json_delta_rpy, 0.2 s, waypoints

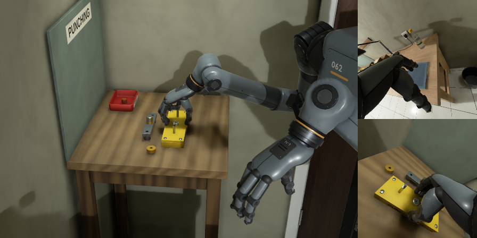R 352 -515 44, 1 0 -100, 84 -54 1, 51, tips 17 9 123, 26 77 125, 6 77 125, -13 40 66. L 483 147 254, 0 0 -100, -100 0 0, 96, tips 17 13 122, 29 -106 123, 6 -107 125, -18 -107 121. Base. Camera 931 685 822, -38 -78 -50, -90 44 0

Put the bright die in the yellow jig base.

{"right": {"position": {"x": 0.2, "y": -0.2, "z": -0.2}, "grip": 0.47, "thumb": {"thumb_x": 0.0, "thumb_y": 6.3, "thumb_z": 1.0}, "index": {"index_x": -0.3, "index_y": 0.0, "index_z": -0.1}, "middle": {"middle_x": 0.0, "middle_y": 1.3, "middle_z": 0.0}, "ring": {"ring_x": -0.2, "ring_y": 0.0, "ring_z": 0.4}}, "left": {"position": {"x": 0.1, "y": -0.2, "z": 0.0}}, "base": {"forward": -0.1, "left": 0.0, "turn_left": 0.0}}
